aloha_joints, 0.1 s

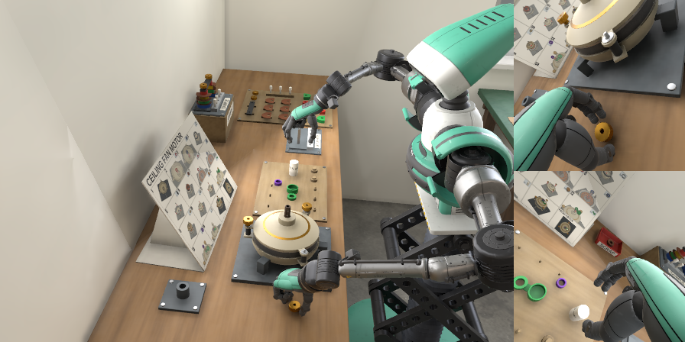R joints 98 75 -85 136 61 -75 64, 442 -209 151, 0 1 -100, 100 1 0, 51, tips 15 14 124, 23 80 125, 6 80 125, -10 40 66, -22 39 60. L joints 92 94 -104 106 113 -43 -49, 427 389 9, -1 1 -100, -69 72 1, 40, tips 15 -20 124, 23 -74 126, 6 -74 125, -10 -40 66, -22 -39 59. Torso joints 235. Base. Camera 456 1283 926, 7 -85 -52, -99 -10 3
[1.610, 1.635, -1.810, 1.847, 1.976, -0.756, -0.857, 0.41, 0.015, -0.020, 0.124, 0.023, -0.074, 0.126, 0.006, -0.074, 0.125, -0.010, -0.040, 0.066, -0.022, -0.039, 0.059, 1.704, 1.316, -1.478, 2.371, 1.068, -1.315, 1.109, 0.54, 0.015, 0.014, 0.124, 0.023, 0.080, 0.125, 0.006, 0.080, 0.125, -0.010, 0.040, 0.066, -0.022, 0.039, 0.060, 0.235, 0.000, 0.000, 0.000]

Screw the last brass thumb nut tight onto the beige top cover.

[1.610, 1.637, -1.808, 1.850, 1.970, -0.754, -0.845, 0.41, 0.015, -0.019, 0.124, 0.023, -0.074, 0.126, 0.006, -0.074, 0.125, -0.010, -0.040, 0.066, -0.022, -0.039, 0.059, 1.704, 1.315, -1.478, 2.371, 1.068, -1.315, 1.109, 0.53, 0.015, 0.014, 0.124, 0.023, 0.080, 0.125, 0.006, 0.079, 0.125, -0.010, 0.040, 0.066, -0.022, 0.039, 0.059, 0.235, 0.000, 0.000, 0.000]
